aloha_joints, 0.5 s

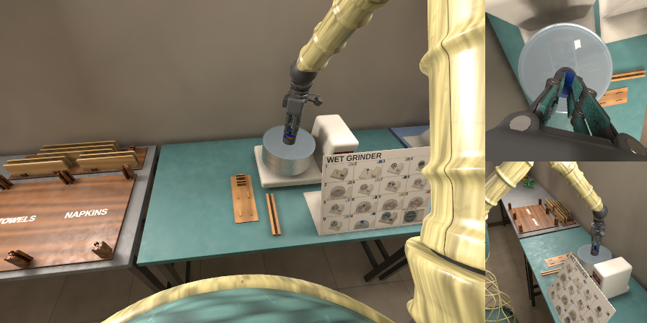R joints 136 8 1 96 -9 -40 121, 792 -281 1082, 0 1 -100, -87 49 1, 16. Torso joints 767. Base. Camera 130 -10 1616, 69 -8 -72, -12 -99 0
[2.368, 0.134, 0.013, 1.673, -0.152, -0.701, 2.115, 0.14, 0.767, 0.000, 0.000, 0.000]

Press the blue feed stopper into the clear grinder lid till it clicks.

[2.350, 0.133, 0.011, 1.672, -0.150, -0.684, 2.113, 0.08, 0.767, 0.000, 0.000, 0.000]
